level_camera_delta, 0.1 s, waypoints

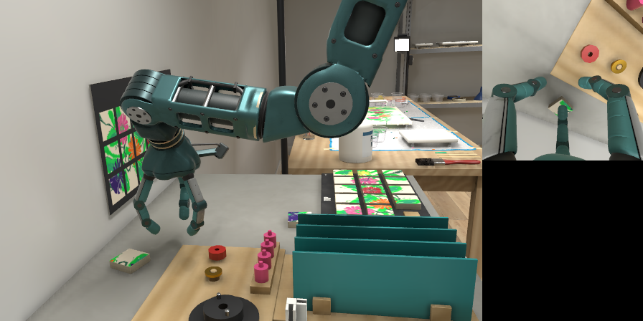R -131 299 681, -1 100 1, -18 1 -98, 60, tips 0 -39 152, 33 19 152, -33 19 153. Base. Camera 366, -1 27 96, 100 5 0

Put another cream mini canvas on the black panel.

R430515480499482500499t500501500i500500500m500500499 B500500500
